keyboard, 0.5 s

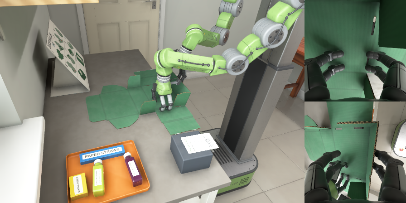R 111 577 983, -40 91 -14, 85 42 31, 74, tips 19 -43 144, 18 48 147, -18 48 147, -18 -46 145. L 65 646 843, -1 100 1, 36 1 -93, 47, tips 18 31 130, 18 -33 130, -18 -32 131, -18 32 131. Base. Camera 1506, 2 59 81, 100 -3 0

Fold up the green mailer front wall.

R> a4 f29 s2 i5 l15 z6 thumb 0 -2 0 index 0 1 0 middle 0 1 0 L> z8 thumb 1 0 0
